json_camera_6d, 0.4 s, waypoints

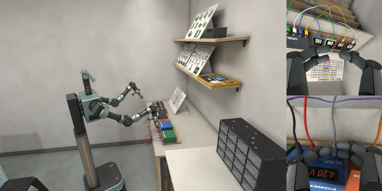R 160 359 1670, 23 94 25, -11 -23 97, 11, tips 0 -15 129, 12 13 130, -12 13 130. L -22 28 2011, 50 70 51, -34 -38 86, 19, tips 0 18 130, 12 -17 131, -12 -18 131. Base. Camera 1800, -8 -93 -35
{"right": {"position": [0.160, 0.359, 1.670], "rotation": [-0.966, 0.252, -0.049, -0.109, -0.229, 0.967], "gripper": 0.011, "thumb": [0.000, -0.015, 0.129], "index": [0.012, 0.013, 0.130], "middle": [-0.012, 0.013, 0.130]}, "left": {"position": [-0.022, 0.028, 2.011], "rotation": [-0.799, 0.600, -0.046, -0.337, -0.381, 0.861], "gripper": 0.019, "thumb": [0.000, 0.018, 0.130], "index": [0.012, -0.017, 0.131], "middle": [-0.012, -0.018, 0.131]}, "base": [0.000, 0.000, 0.000]}

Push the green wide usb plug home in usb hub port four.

{"right": {"position": [0.145, 0.256, 1.630], "rotation": [-0.868, 0.416, -0.271, -0.324, -0.061, 0.944], "gripper": 0.020, "thumb": [0.000, -0.019, 0.129], "index": [0.012, 0.017, 0.131], "middle": [-0.012, 0.018, 0.131]}, "left": {"position": [-0.022, 0.027, 2.012], "rotation": [-0.798, 0.600, -0.047, -0.337, -0.381, 0.861], "gripper": 0.019, "thumb": [0.000, 0.019, 0.130], "index": [0.012, -0.017, 0.131], "middle": [-0.012, -0.018, 0.131]}, "base": [0.000, 0.000, 0.000]}
